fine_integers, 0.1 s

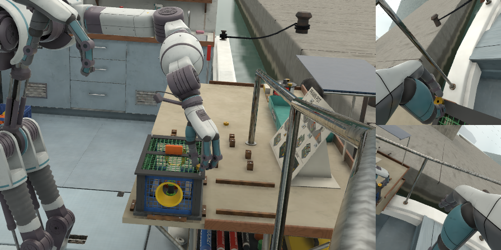R 502 -690 1417, 0 0 -100, 100 0 0, 119, tips 21 -14 152, 30 130 154, 6 130 155. L 750 -309 1065, 0 0 -100, -83 55 0, 16, tips 22 -39 153, 30 -77 155, 6 -75 154. Base. Camera 1020 -1632 1659, -22 92 -33, 97 25 6
50160,-68953,141671,22190,22186,-35,11900,2127,-1356,15191,2995,12957,15361,573,13025,15452,75002,-30943,106472,-14870,27653,-50,1646,2160,-3923,15286,2970,-7692,15458,557,-7526,15361,0,0,0

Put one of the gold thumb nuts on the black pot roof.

50128,-68962,141683,22190,22187,-35,11900,2125,-1353,15192,2996,12954,15362,572,13023,15453,75002,-30943,105872,-14862,27651,-55,91,2326,-5038,14983,2929,-6819,15208,579,-7216,15250,-11,-9,2
